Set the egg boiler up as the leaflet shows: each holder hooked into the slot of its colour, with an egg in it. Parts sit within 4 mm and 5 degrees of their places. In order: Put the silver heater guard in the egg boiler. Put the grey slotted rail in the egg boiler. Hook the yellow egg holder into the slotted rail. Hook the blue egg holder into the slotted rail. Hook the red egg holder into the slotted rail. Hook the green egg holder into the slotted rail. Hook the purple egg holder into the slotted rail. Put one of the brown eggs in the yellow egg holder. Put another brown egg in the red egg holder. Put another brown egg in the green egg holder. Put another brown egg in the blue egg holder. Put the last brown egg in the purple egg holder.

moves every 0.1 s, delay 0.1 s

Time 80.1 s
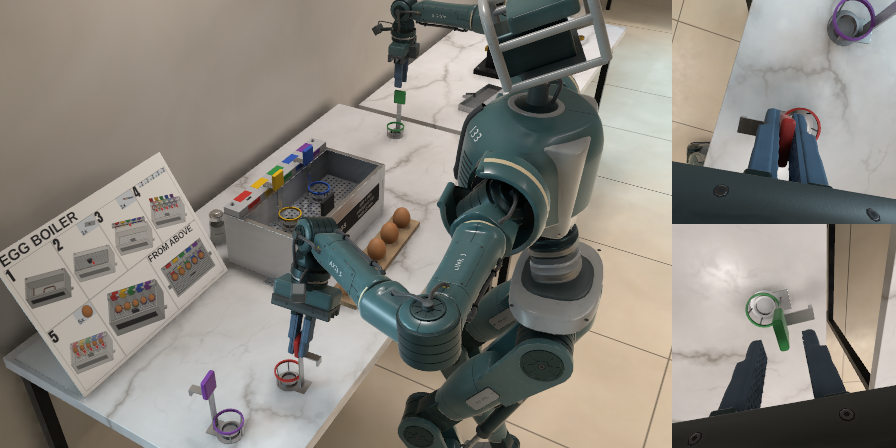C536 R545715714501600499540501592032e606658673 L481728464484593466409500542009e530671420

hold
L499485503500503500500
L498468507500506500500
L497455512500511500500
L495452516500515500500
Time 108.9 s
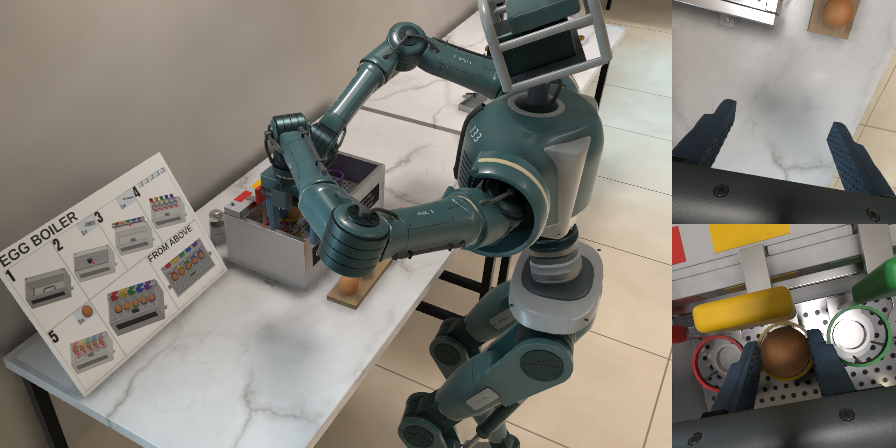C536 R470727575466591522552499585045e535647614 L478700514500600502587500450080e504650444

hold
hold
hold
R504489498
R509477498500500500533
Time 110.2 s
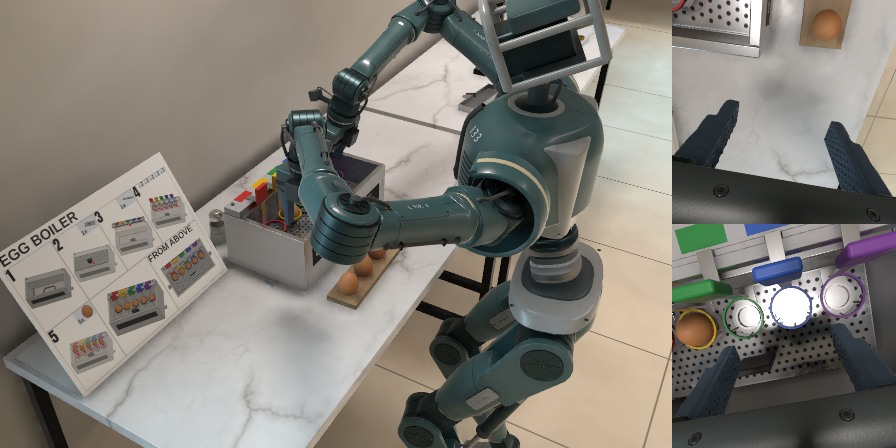C536 R494709597478596515553499585080e553635640 L485703523497600498579501439073e501648449

R542490550496500492500 L536514547495522505496e482482556
R542490550496500492500 L537514547495522506500
R542490550496500492500 L536514548496521506496
R541490550496500491500 L535515548497521506500
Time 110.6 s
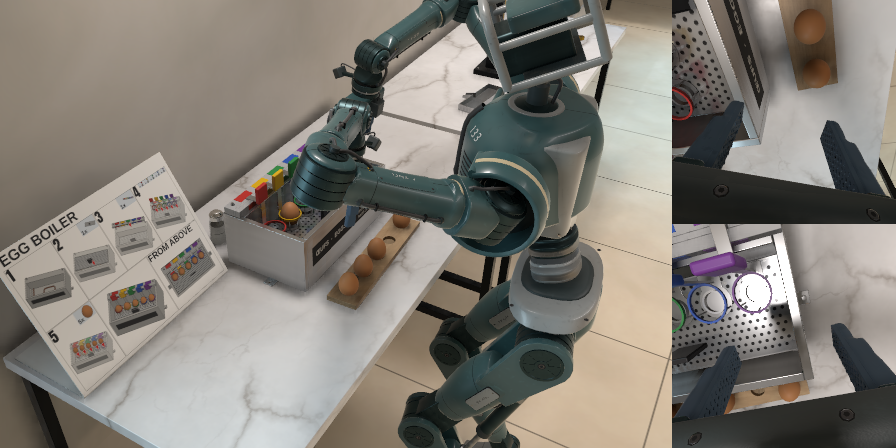C536 R512705618489599508552499585080e574636657 L501709543487599492555500417065e493641472

R538491547496500492500 L535516548498521506496e500496569
R534492541497500493500 L535518548498522507500e506498570
R526494530498500495500 L535519547498521507496e512502570
R516496520499500496500 L534520547499521507500e517506567
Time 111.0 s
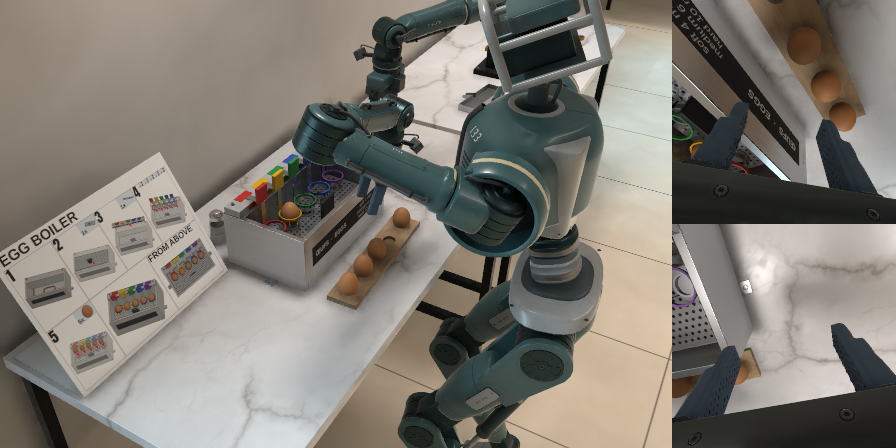C536 R529701637499600501552499586080e597643668 L517717566473596494523500403056e494640510

R508498510 L534521547500520507500e522509563
L533522545500519506500e525511557
L528522538500517505500
L521520530501513504500
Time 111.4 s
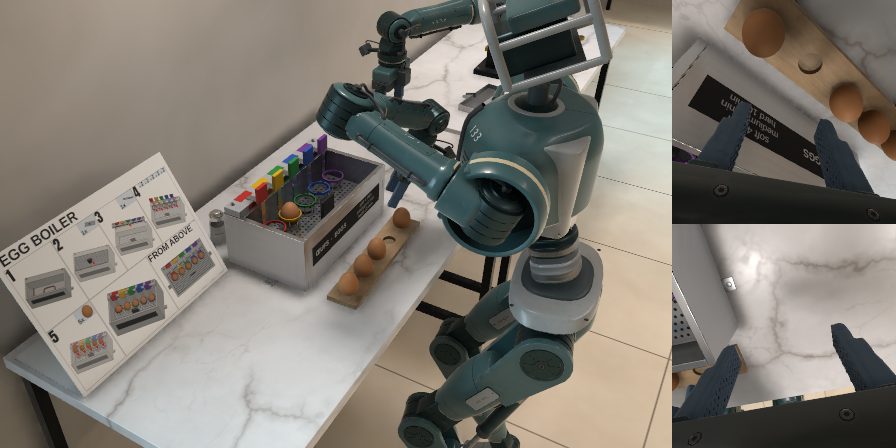C536 R531700640501600501552499586080e599644669 L531726585463593502495500400056e504645534

L512516518501508503500
L506511509501504501500
L502505503
hold
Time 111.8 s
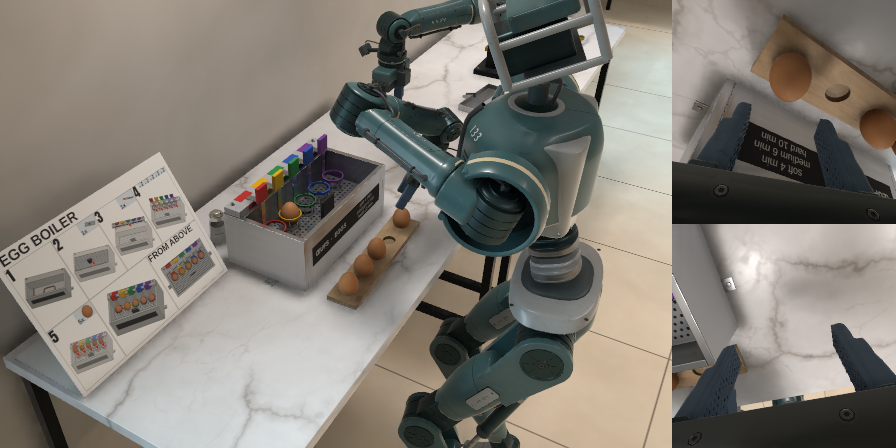C536 R531700640502600501552498586080e599644669 L535731590461592506488501401056e508648540

L499500500500500500500
hold
L500502500
L500510499
L500519499
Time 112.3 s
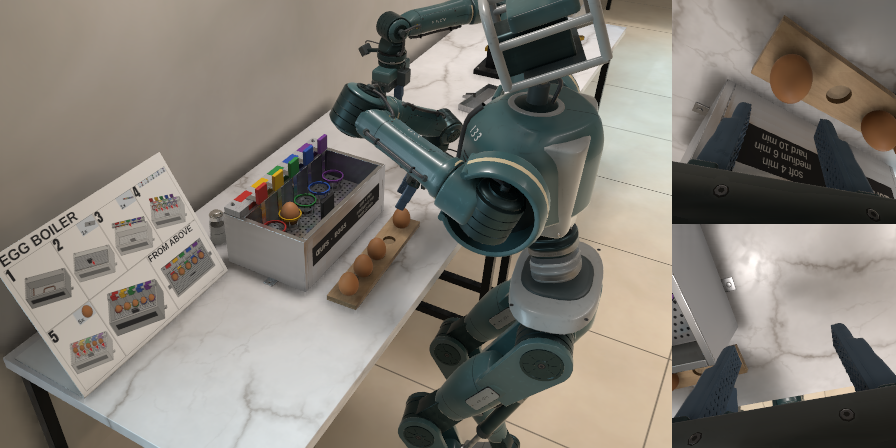C536 R531700640502600501552498585080e599644669 L535733590461592506488501401056e508649541

L500522499
L500521500e500516505
L500515500e497518502
L500510500e496516500
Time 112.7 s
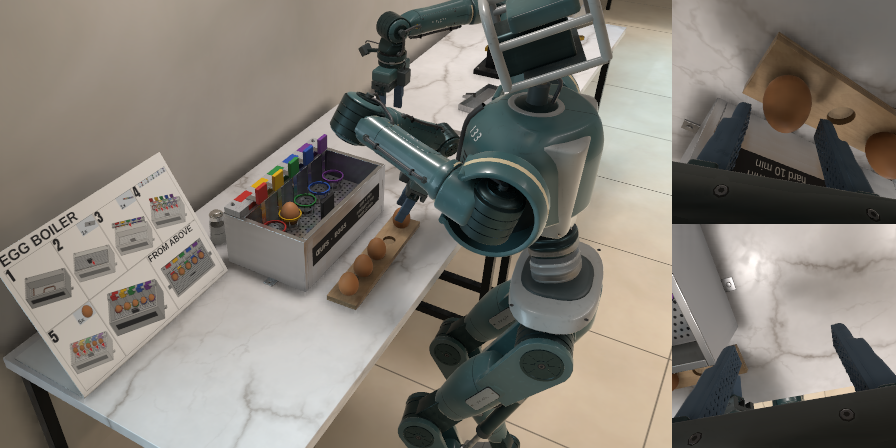C536 R531700640502600501552498585080e599644669 L535742590461592505488501401056e507656542

Le498509500
hold
hold
L500500500500500500496
hold
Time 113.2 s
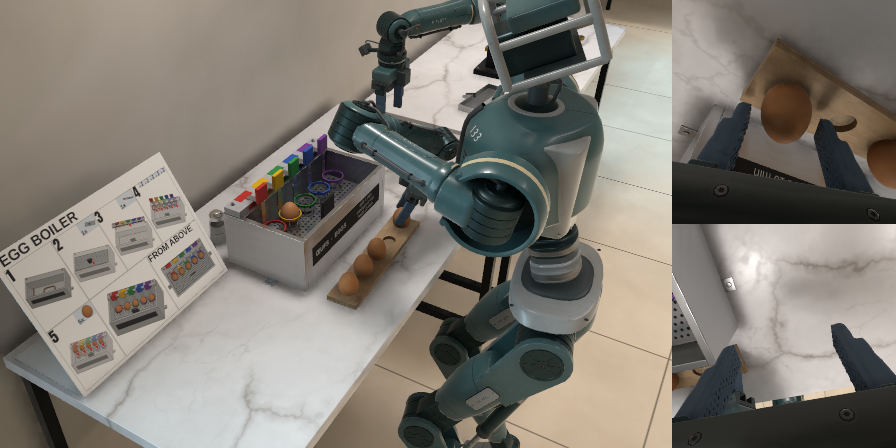C536 R531700640502600501552498585080e599644669 L535743590461592505488501401056e507658542

L500500500500500500496
L500500500500500500496
L500500500500500500496
L500500500500500500496
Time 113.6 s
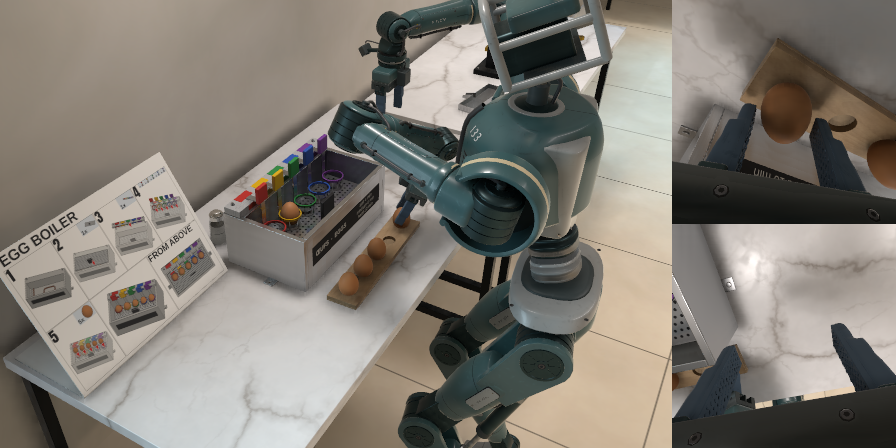C536 R531700640502600501552498586080e599644669 L535743590461592505488501401048e507658542

L500500500500500500496
L500500500500500500496
L500500500500500500496
L500500500500500500496
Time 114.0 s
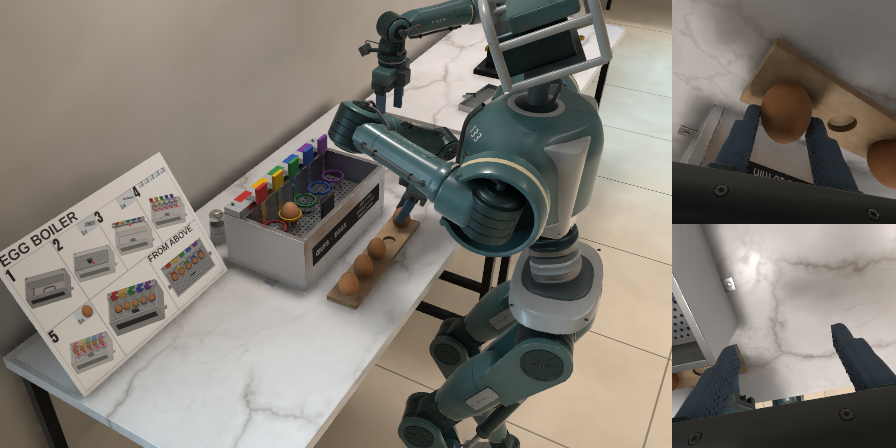C536 R531700640502600501552498586080e599644669 L535743590461592505488501401040e507658542

hold
L500500500500500500496
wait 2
L499485499500501500500
L496469498
R500500500 L491457496500501500500
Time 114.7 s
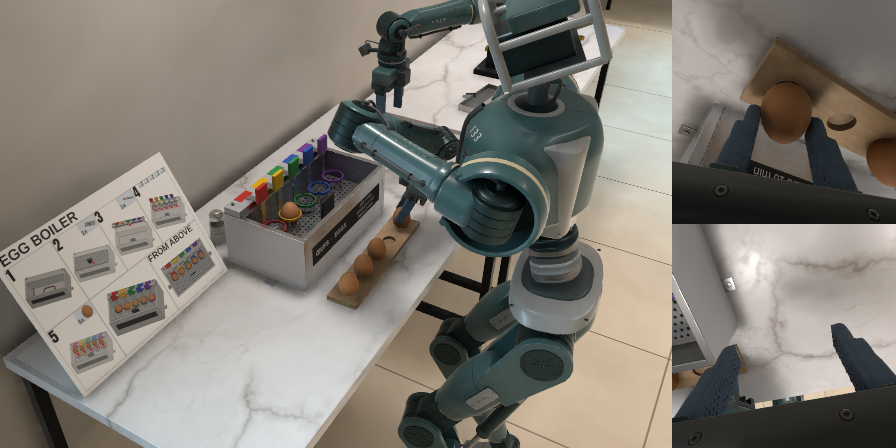C536 R531700640502600501552498585080e599644669 L534738589461592506487501401040e506654540

L486452494500502500500
L480448492500503500500
L476448489499504500500
L469454486499505500500
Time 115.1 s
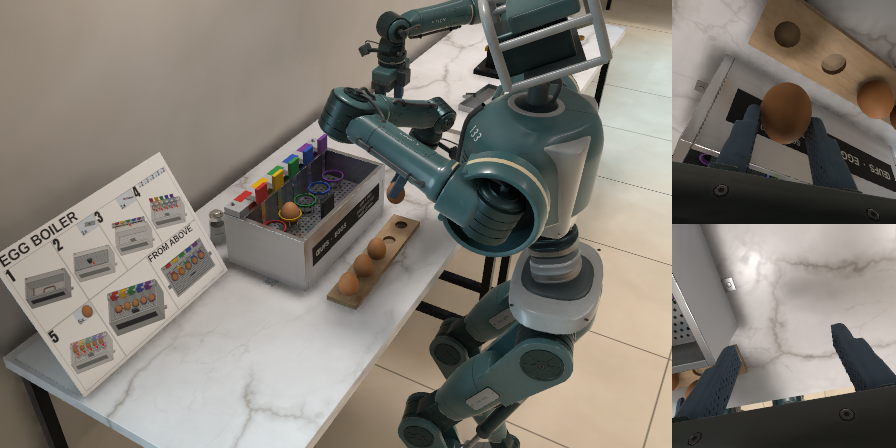C536 R531700640502600501552498585080e599644669 L529720587462592507484501401040e502646531

L462461483500506501500
L455470480500507500500e485489449
L451478478500508500500e486495446
L448483477500508500500
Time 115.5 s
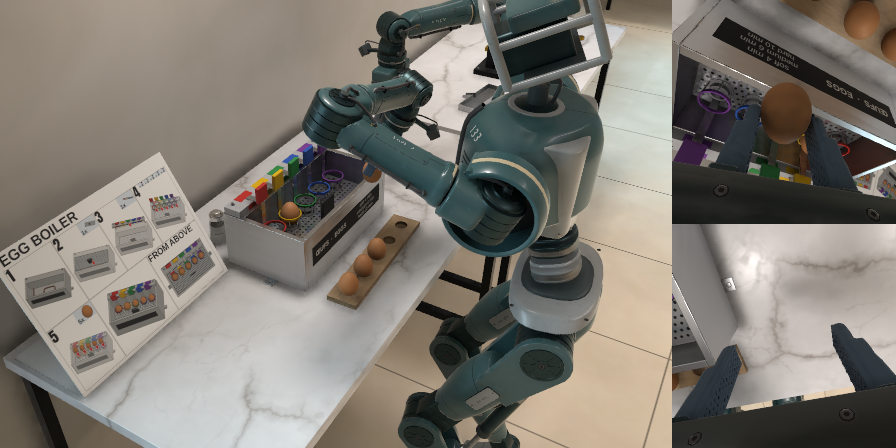C536 R531700640502600501552498585080e599644669 L511702579463592511474501404040e494638506

L447485476500509501500
L446486476500509501500
L446486476500509500500
L447487476499508500500
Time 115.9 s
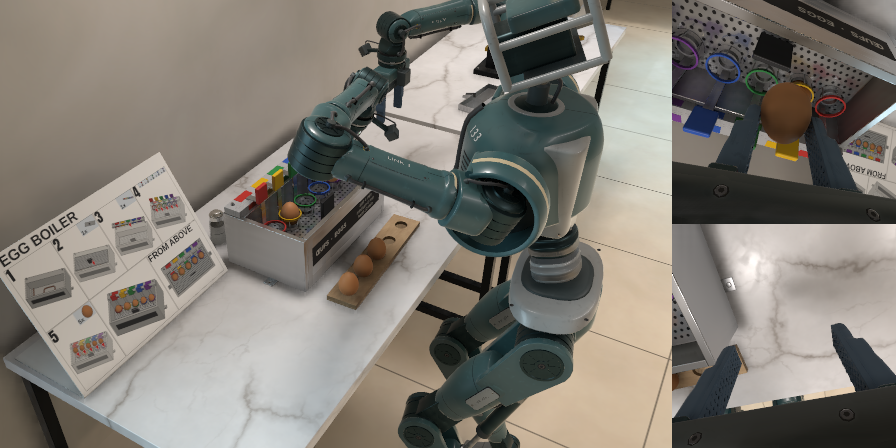C536 R531700640502600501552498586080e599644669 L488696569464592517461502408040e491642484

L450490478500508500500
L459502482500507501500e501510476
L469516486500506501500e500512483
L481534492e497517491
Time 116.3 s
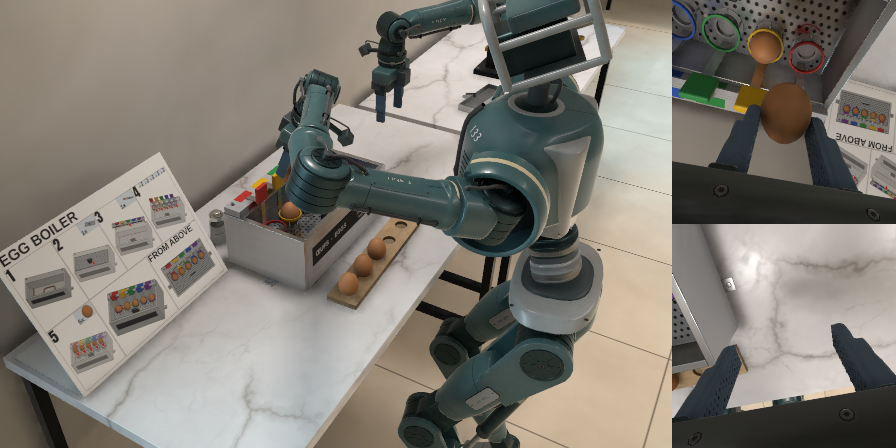C536 R531700640502600501552498585080e599644669 L468694560466592521451502413040e491647473

L490546496e495520497
L496549500
L497544502
L496536503
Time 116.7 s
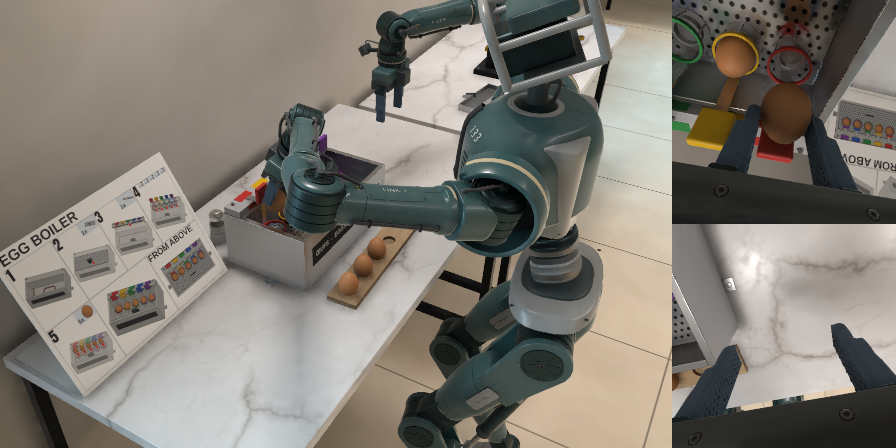C536 R531700640502600501552498585080e599644669 L464710558466592521450501413040e489654473

L495527503
L497518502
L498511501
L499505501
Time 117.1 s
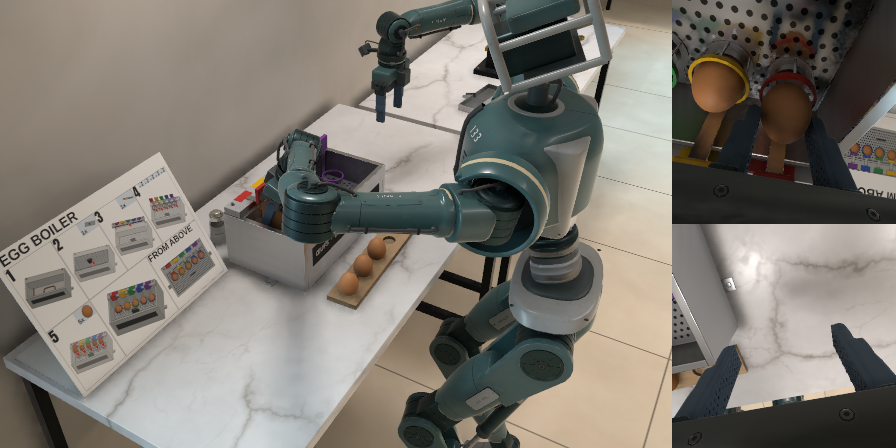C536 R531700640502600501552498586080e599644669 L462723560466592521450501413040e488660475

hold
hold
hold
L500502500
L499504499
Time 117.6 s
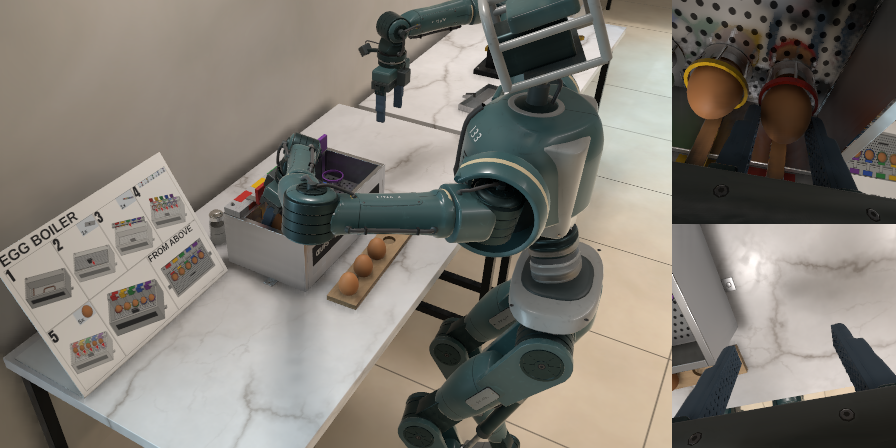C536 R531700640502600501552498586080e599644669 L462724560466592521450501413040e487661475

L499505499
L500505500
hold
L500502500
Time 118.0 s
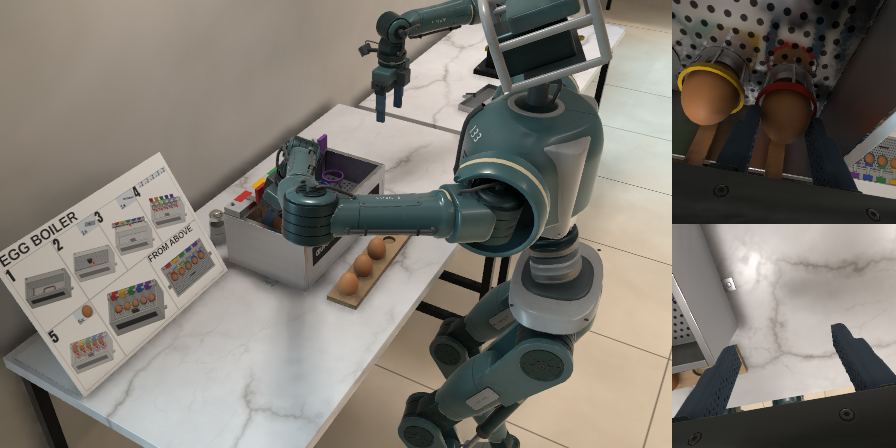C536 R531700640502600501552498586080e599644669 L462727560466592521450501413040e487662475

hold
hold
L500501500500501500510
L500501500500500500507
hold
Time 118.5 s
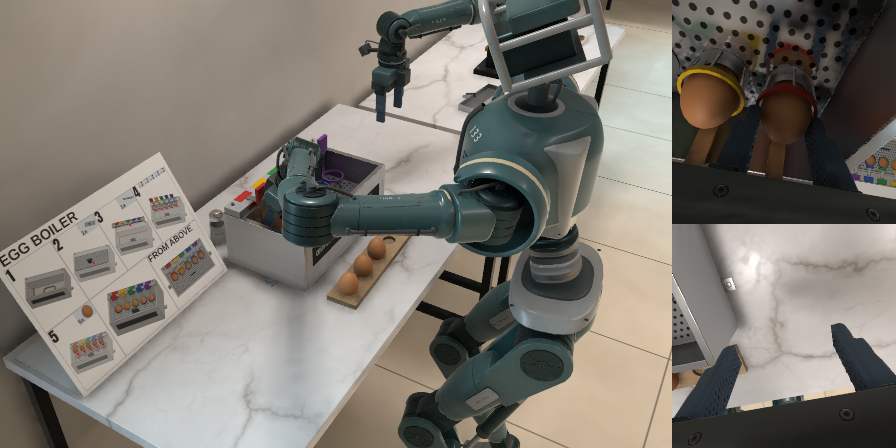C536 R531700640502600501552498585080e599644669 L462727560466592521450501414040e487662475

hold
hold
hold
R497505480501494503496 L504487498
R494509458502488506500 L507474495499501499533
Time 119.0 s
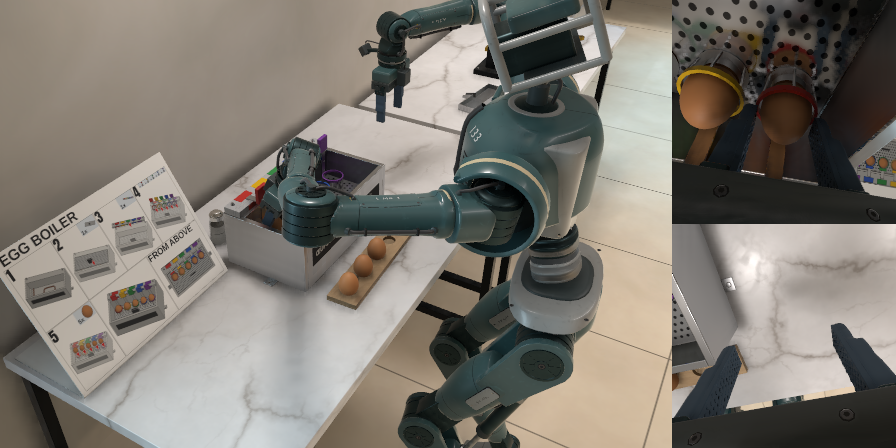C536 R531700639501600501551499586080e599644669 L462727559466592521450501413047e487662475

R492511445503484507496e474486490 L509466487499500498500e506481487
R491512442503483508496e468483486 L511466478498500496500
R491513440503483509500 L513470465495500493500
R491513439502482509496 L515475453493500489500
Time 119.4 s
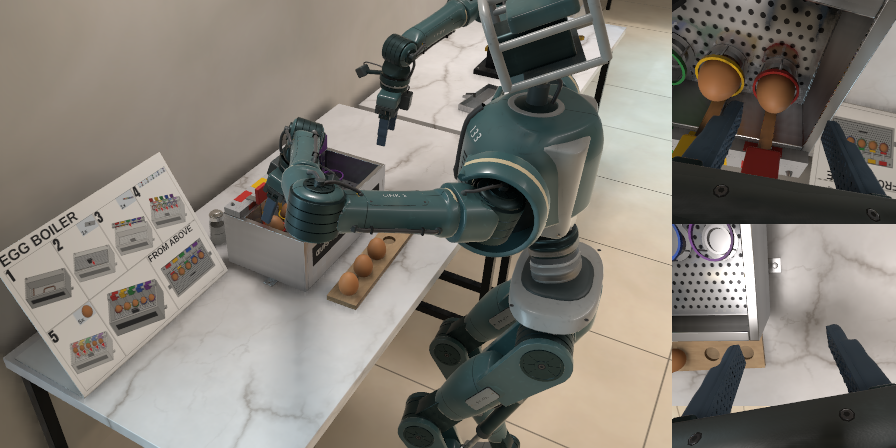C536 R527706616490599505530498595072e589639665 L466713553470593519450501414074e490655470

R491513438501482509500 L517480444492500486500
R491514438500482509496e455490470 L518482440492500486500
R492516439500483509500 L518484441492500486500
R492520441499483509496 L516486447492500487500
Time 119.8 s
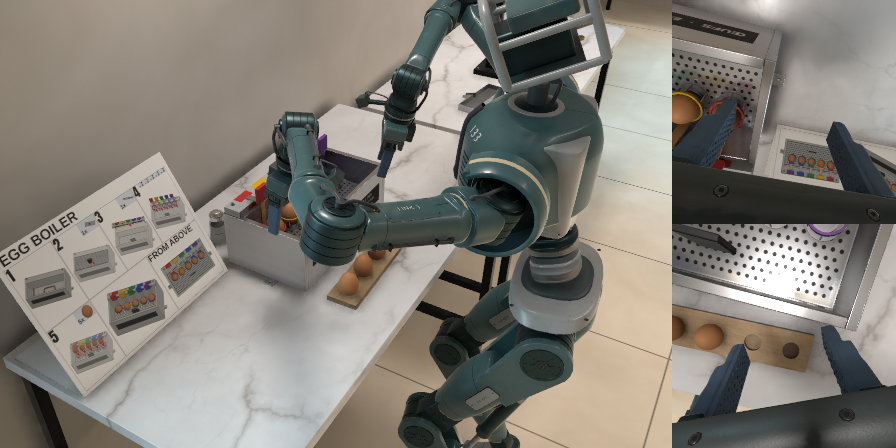C536 R522712587474596503502497600064e565634650 L475703526490599508450502414080e499653450

R492526445498484509500 L511490461494500490500
R492531450498486508495 L507494476496500494500
R494532458498488506500e465517465 L503497488497500497500
R495530468499491505500 L501499496
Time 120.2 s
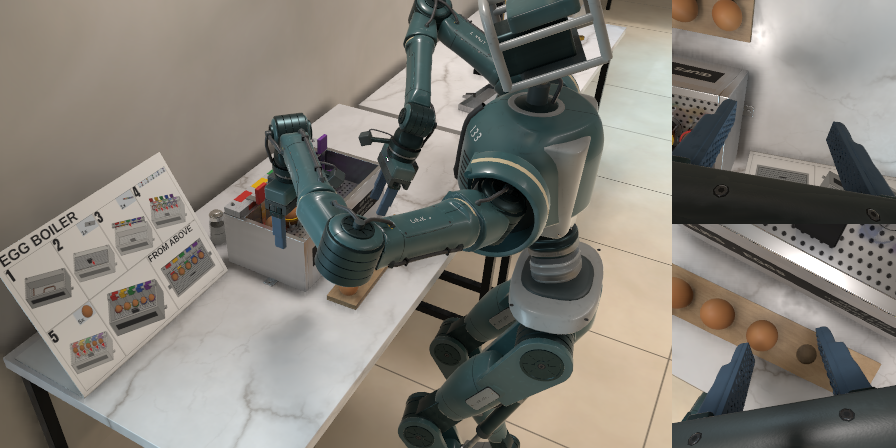C536 R519725566464593495481498598055e547639635 L478700514500600502450501414080e503654444

R496522481499495503500
R498514491499498502500
R499507497
hold
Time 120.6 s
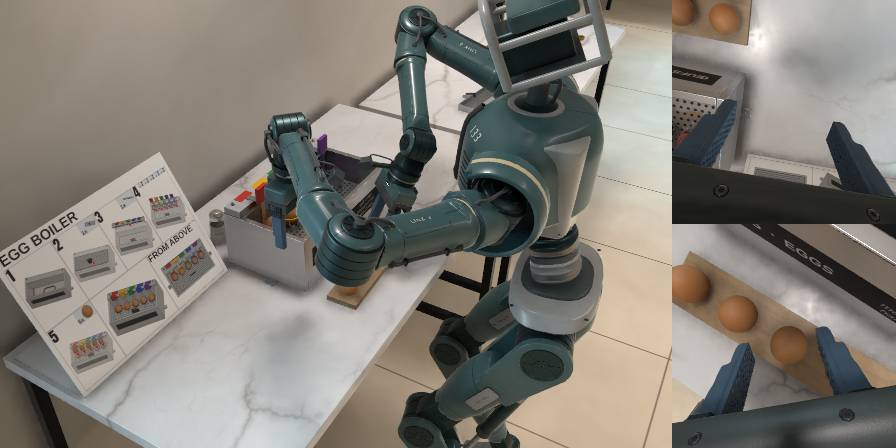C536 R518732561461592493476498597055e542644630 L478700514500600501450501414080e503654444

hold
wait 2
R500510501
R500519500
R500523500e492515494
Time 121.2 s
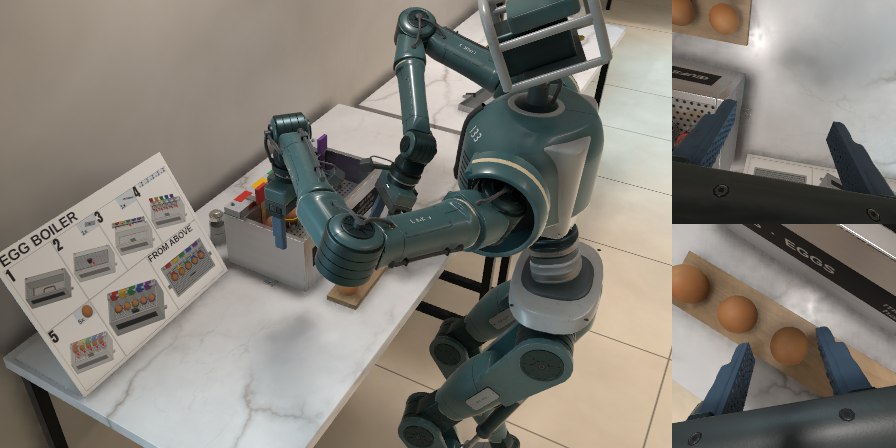C536 R518733561460592493476497597055e542645630 L478700514500600501450501414080e503654444

R500521500
R501516500500499500500
R500510500
hold
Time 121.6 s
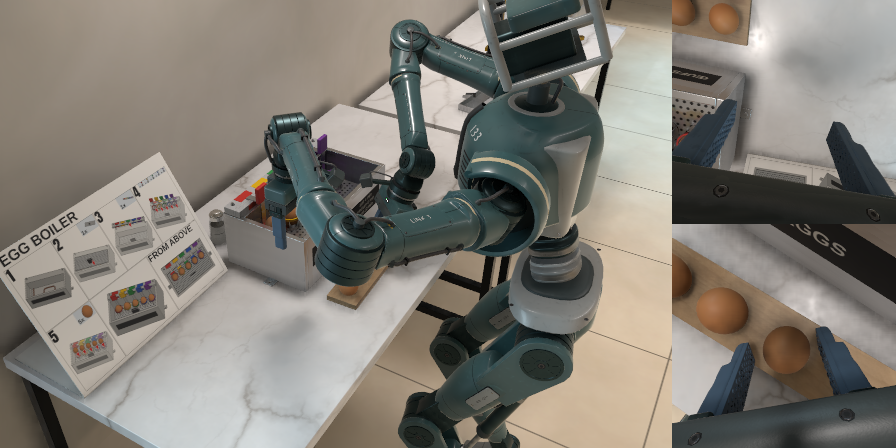C536 R518743561461592492475497597055e539652629 L478700514500600501450501414080e503654444

R500501500
R500500500500500500496
hold
hold
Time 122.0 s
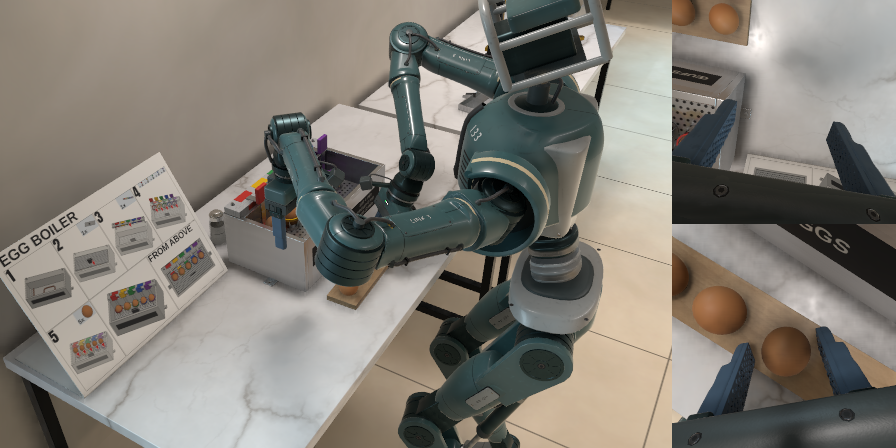C536 R518743561460592492475497597055e539652628 L478700514500600501450501414080e503654444

R500500500500500500496
hold
R500500500500500500496
hold
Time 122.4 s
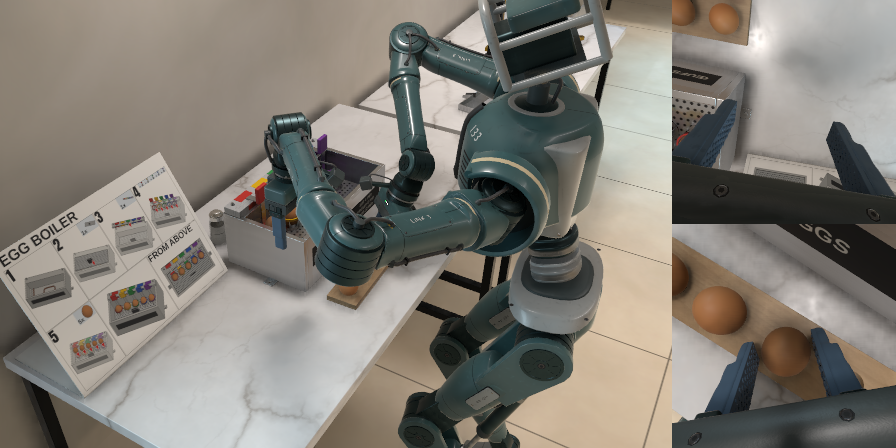C536 R518743561460592492475497597047e539653628 L478700514500600501450501414080e503654444

R500500500500500500496
hold
R500500500500500500496
hold
R500500500500500500496
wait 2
R499485501500501500500
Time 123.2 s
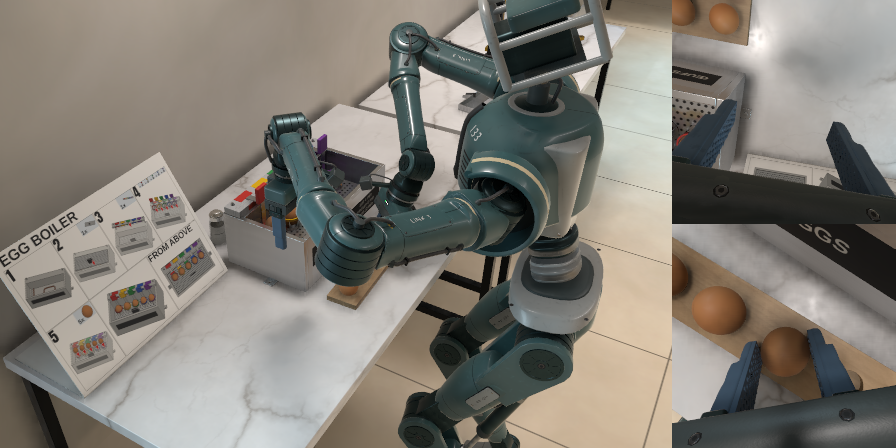C536 R518743561461592492475497597041e539653629 L478700514500600501450501414080e503654444

R498469501
R495457503500503500500e515467506
R491451506500505500500e519464507
R486446509500508500500e522466509
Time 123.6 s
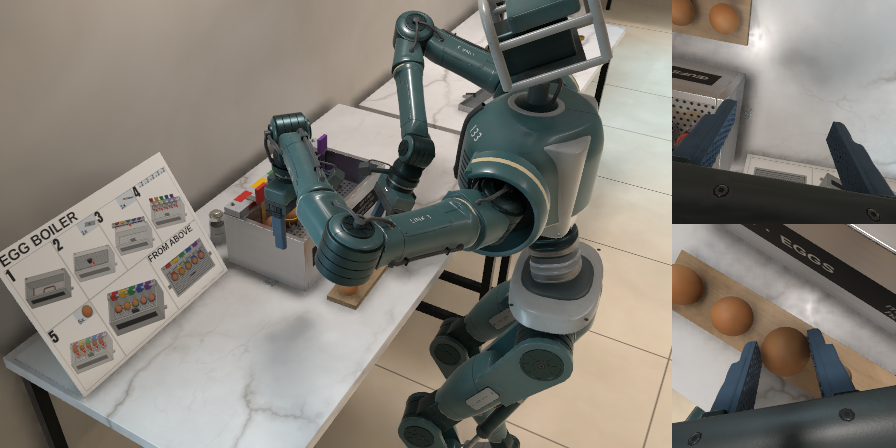C536 R516730562460592494479498598041e545640631 L478700514501600501450501414080e503654444

R482446512500511500500
R476451516500514500500
R469457520500518500500
R462464524500522500500
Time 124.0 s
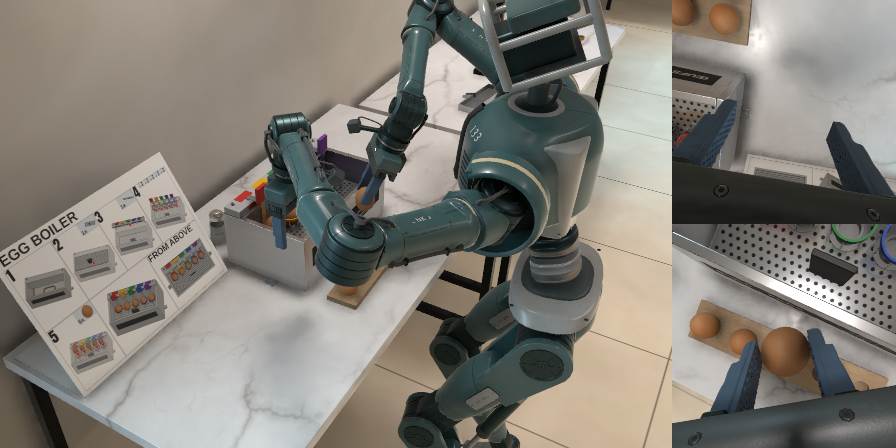C536 R508707568460592500496498600041e552631635 L478700514500600501450501414080e503654444

R457471528500525500500
R456477530501527500500e498494490
R457482529501526500500e494496486
R465496524500522501500e491502488
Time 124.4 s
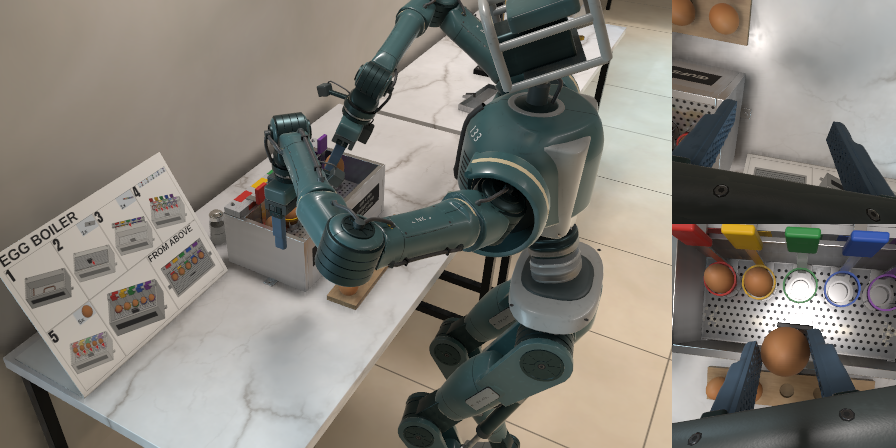C536 R493696578463592513529498596041e552629633 L478700514500600501450501414080e503654444

R474513518500516501500
R484532512501510501500
R492545505
R496548502500501500500
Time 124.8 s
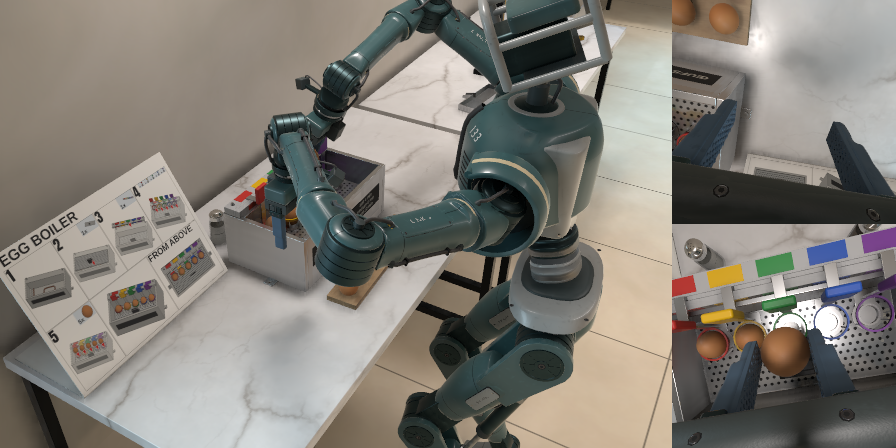C536 R481703587467591523552498585041e546635629 L478700514500600501450501414080e503654444

R497544502
R496535503
R496527503
R497518502
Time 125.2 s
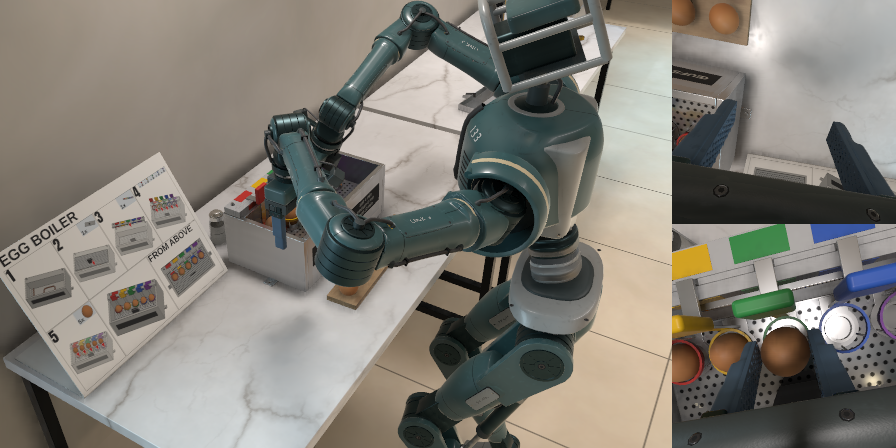C536 R479719588467591523553498585041e543641628 L478700514500600501450501414080e503654444

R498511501
R499505500
hold
hold
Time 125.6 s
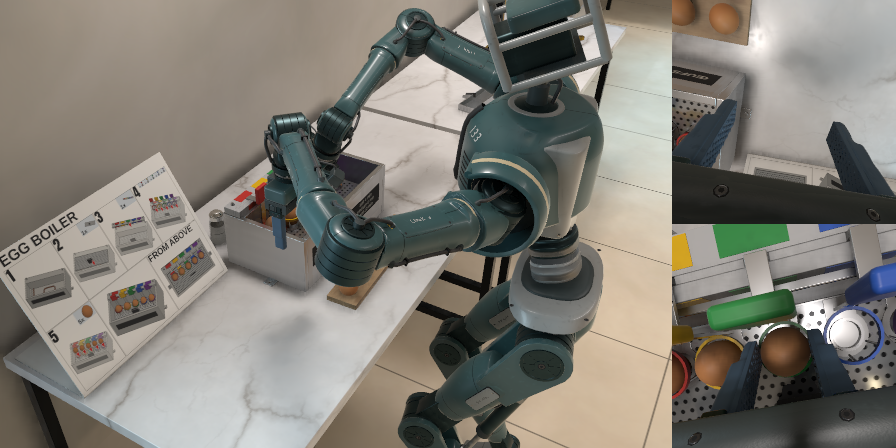C536 R478725588467591523552498585041e541645628 L478700514500600501450501414080e503654444

R499503500
R499506500
R500506500
R500504501e499499498
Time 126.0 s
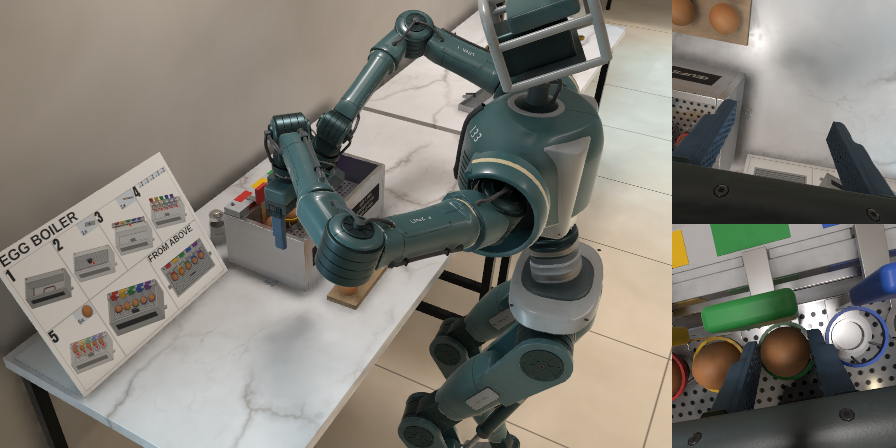C536 R478726588467591523552498585041e541645628 L478700514501600501450501414080e503654444

hold
hold
hold
hold
R500502500500500500510
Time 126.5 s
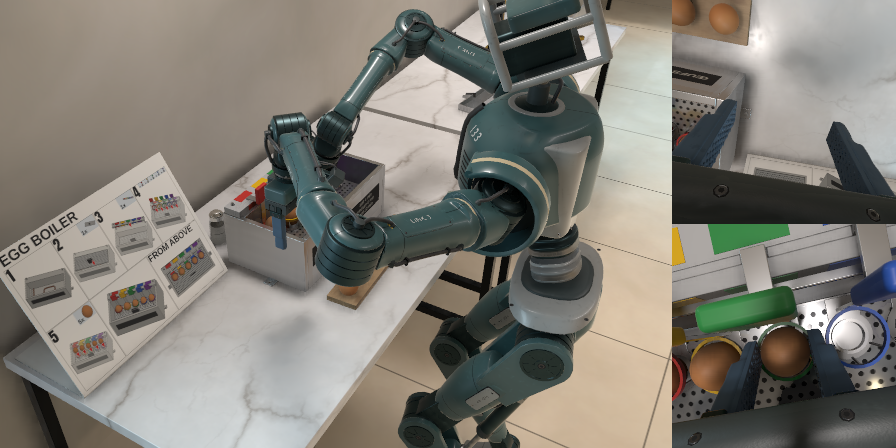C536 R478727589466591523552498585041e541645628 L478700514500600501450501414080e503654444

R500502500500500500506
hold
hold
hold
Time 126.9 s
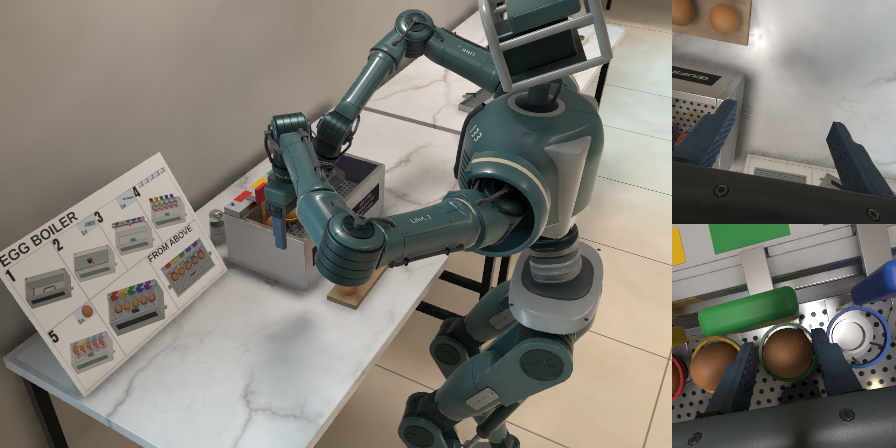C536 R478727589466591523552498585047e541645628 L478700514500600501450501414080e503654444

hold
R504489498 L508507508501489503496
R507474497500500500533 L516514516503477506500e500496502
R507459496 L522518521503470508496e496496508
R507453497 L524518522502467508500e491496515
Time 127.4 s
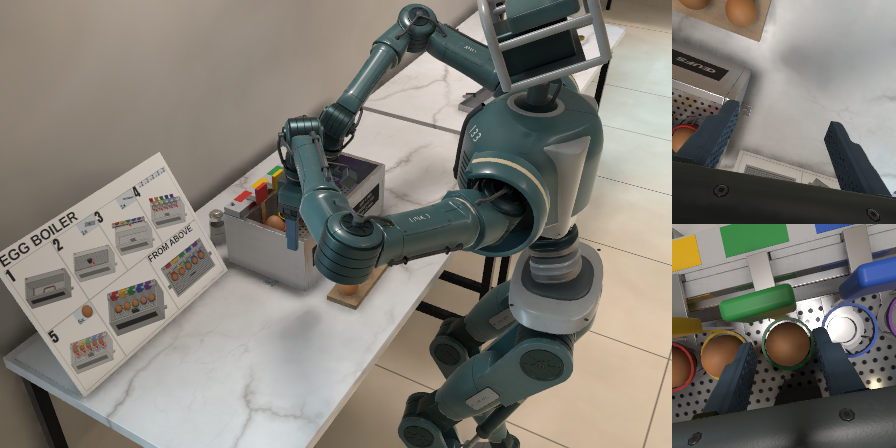C536 R480717587466591523552498585059e543640628 L484705520493600502475500403073e502653445

R508453504499500498500 L524520522501466508496e487494522
R513459513498500497500 L523520522501466508500e485490530
R523472525497500495500 L524520522500466509496e482490539
R532485536497500493500 L525520521498466509500
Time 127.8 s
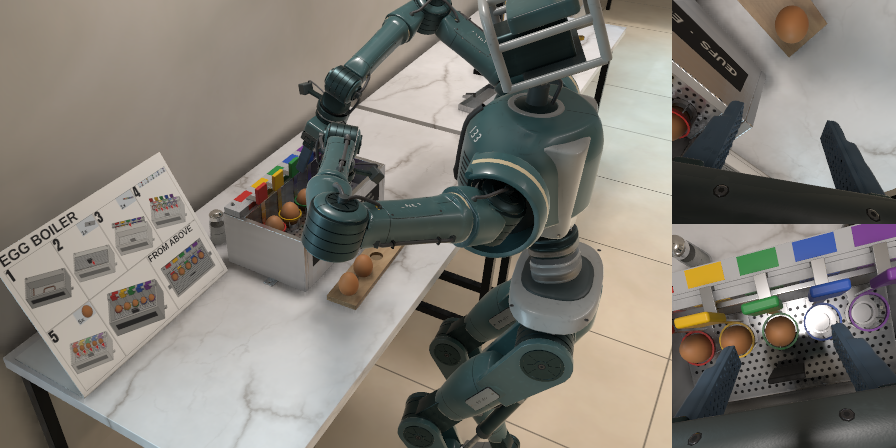C536 R486700592470593520552498585080e552632635 L494713529481598496524501403065e495650458

R538495544496500492500 L525521521497466508496
R542500547495500491500 L525520520496466507500
R544502548494500490500e545509542 L525521519495466506496
R544502548494500490500e547511537 L525521518495467506500
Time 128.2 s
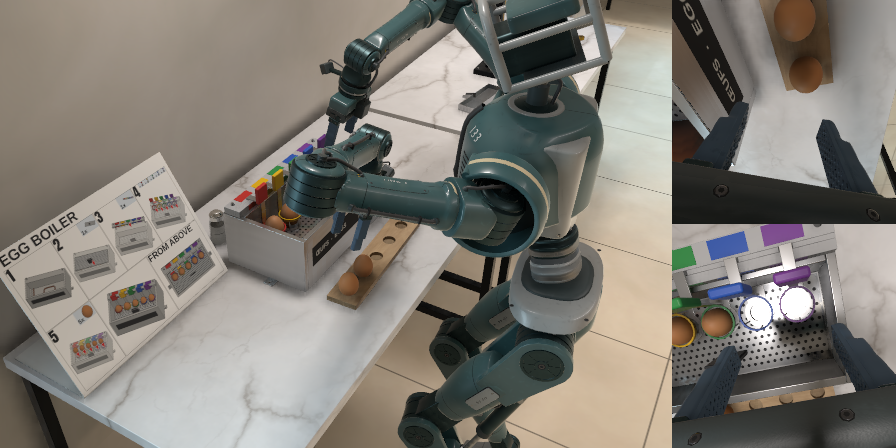C536 R502699609481597514552498585080e564633649 L504721537477595481563499422057e490649477

R543502548495500491500e548514533 L521521515496473505500
R543503548495501491500e548518528 L516519512497480503500
R541502545496501491500e545518522 L510515507498488502500
R536502540496500491500e540517517 L505510503499494501500
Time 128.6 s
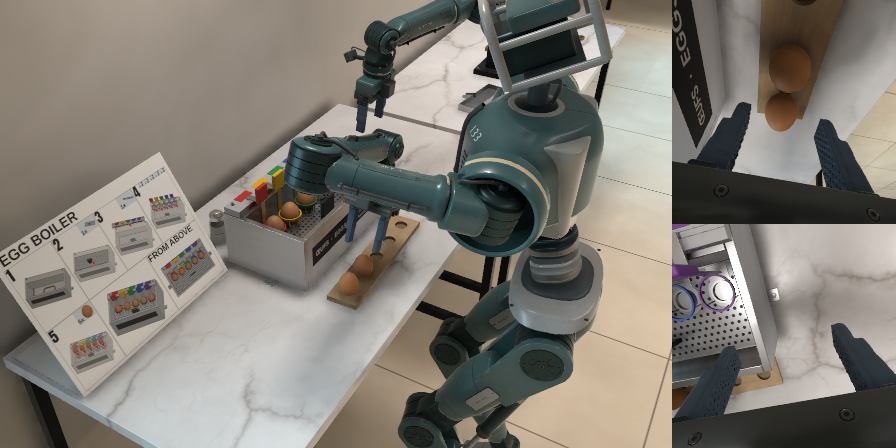C536 R522700631495600504552499585080e590641666 L512730543481592466587500450057e488653501

R526501529497500493500 L501505501
R516501519499500496500
R508500509500500498500
hold
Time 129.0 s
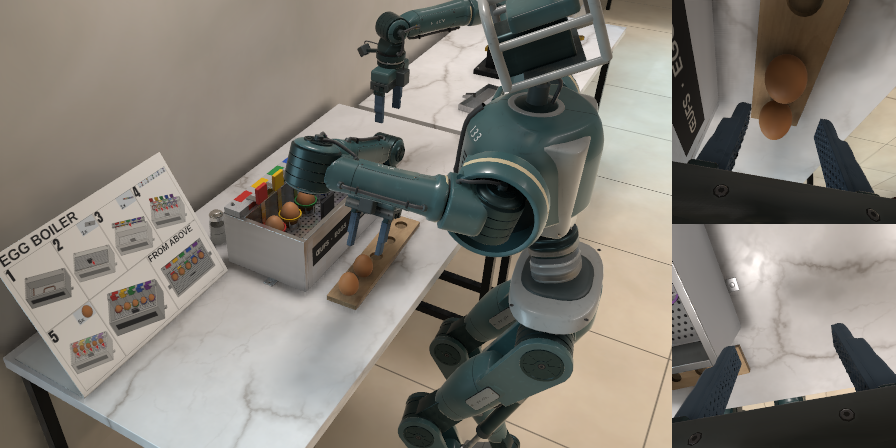C536 R531700640501600500552499586080e599645669 L512732543481592466588500452057e488654502

hold
hold
hold
L499510500
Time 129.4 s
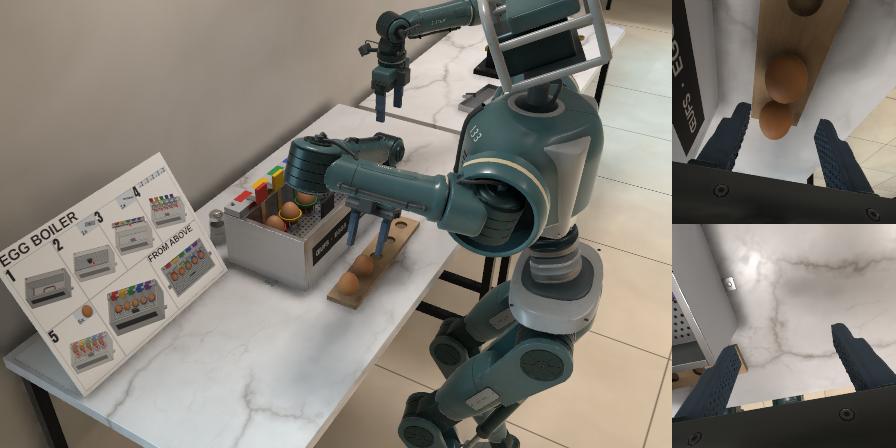C536 R531700640502600501552499586080e599645669 L512732543481592466588500452057e488654502

L498519501
L498523501
L498521501500499500500
L499516500
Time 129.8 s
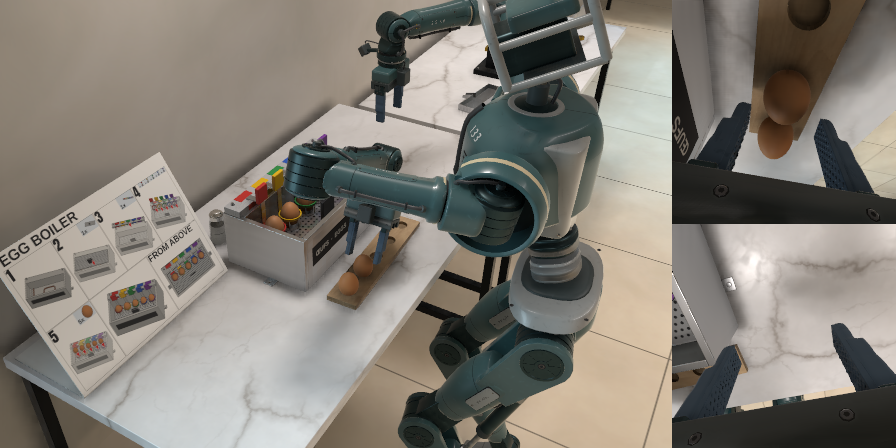C536 R531700640502600501552499586080e599645669 L511740543481592465588500453057e487660503

L500510500500500500500
hold
L500501500
L499500500500500500496
